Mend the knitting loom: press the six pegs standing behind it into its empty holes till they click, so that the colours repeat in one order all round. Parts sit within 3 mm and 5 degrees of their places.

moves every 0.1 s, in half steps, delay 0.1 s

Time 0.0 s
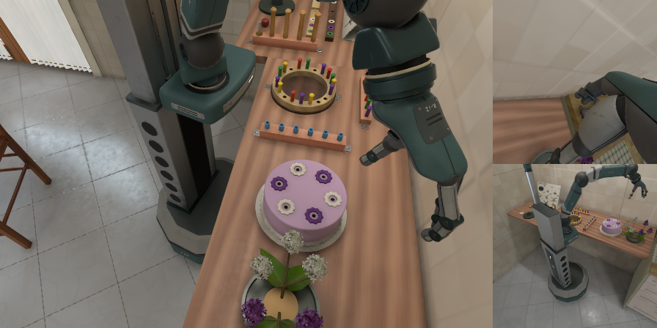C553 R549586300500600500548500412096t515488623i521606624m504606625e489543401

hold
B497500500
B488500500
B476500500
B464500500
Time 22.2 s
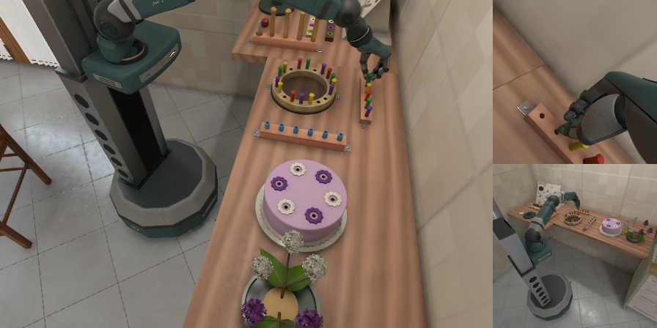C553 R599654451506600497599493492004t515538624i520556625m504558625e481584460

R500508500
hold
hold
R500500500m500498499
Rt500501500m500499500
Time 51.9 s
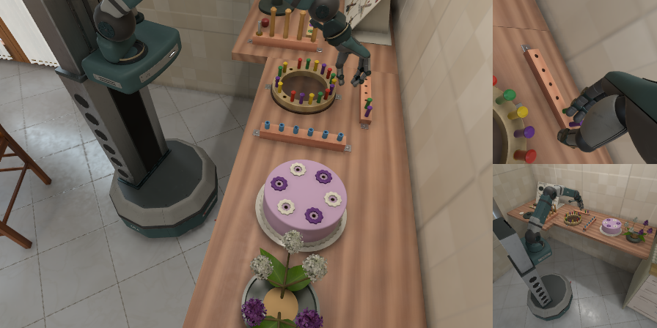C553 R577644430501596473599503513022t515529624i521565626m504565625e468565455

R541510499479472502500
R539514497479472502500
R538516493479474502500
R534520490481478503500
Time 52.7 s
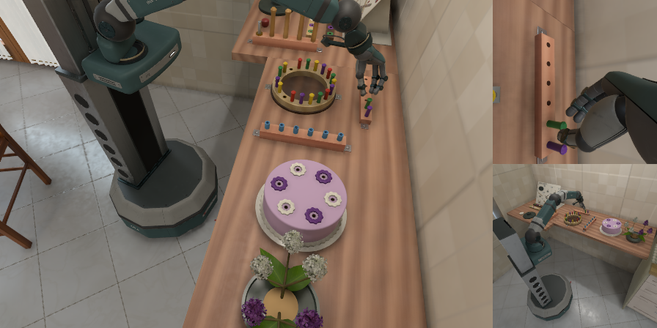C553 R592651427509588453590513541022t515529624i521565626m504565625e478581454

R504518489500502498500
R501508494
hold
hold
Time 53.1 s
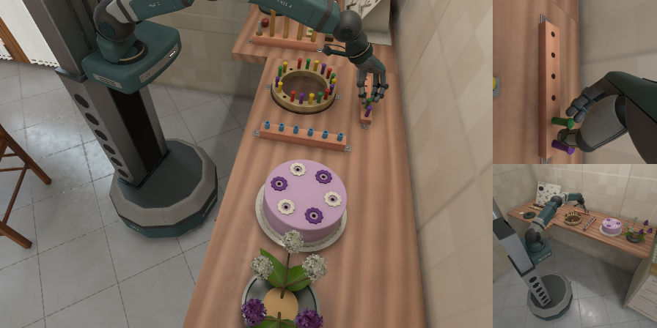C553 R593656424509588453591512540022t515529624i521565626m504565625e479584452

hold
R498500502t500505500i500493500m500495500
R498500502
Rt500505500i500493499m500495500
R500498500t500505500i500493499m500495500
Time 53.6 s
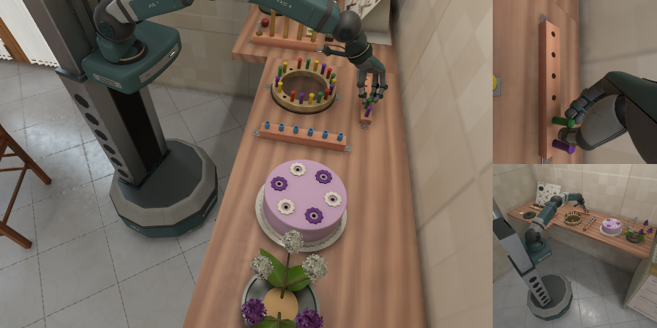C553 R593656424509588453591512540014t515532624i521560626m504562625e479584453

R500490500t499500500i500498500m500495500
R498476500m500495500
R494452501t500500499m500495499
R486436501t501505499i500496499m500500499
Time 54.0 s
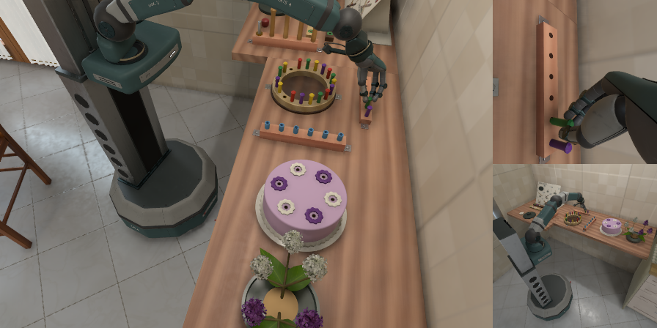C553 R592652424509588453591512540010t515532625i521558626m504556626e478581453

R460434505t501510498i500494498m500500499
R433444510t501511497i500494498m500499499
R412460514i500494498
R402476515i500493498m500497499
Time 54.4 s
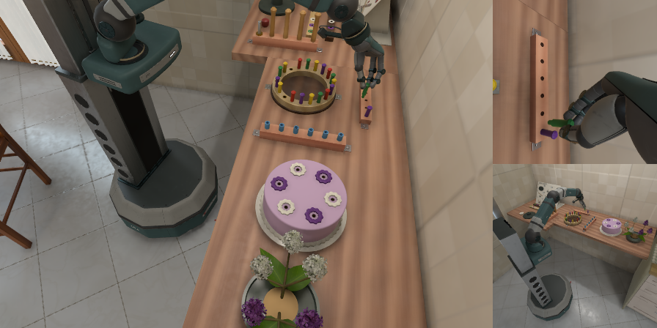C553 R583640426509588453591512540007t515534624i521557626m504557625e467564455

R397488516502502502500t501510497i499492497m500496498
R397494516i499491497
R397496516
R398498514500502502500t501511497
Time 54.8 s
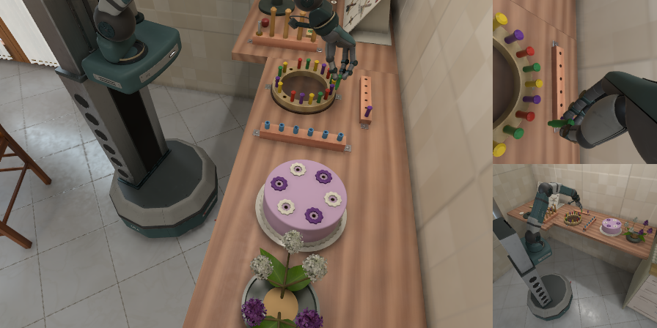C553 R564637429509588453591512539007t515535624i521556626m504556625e455552457

R398500514
R399502516
R404508515502502500500
R412520512
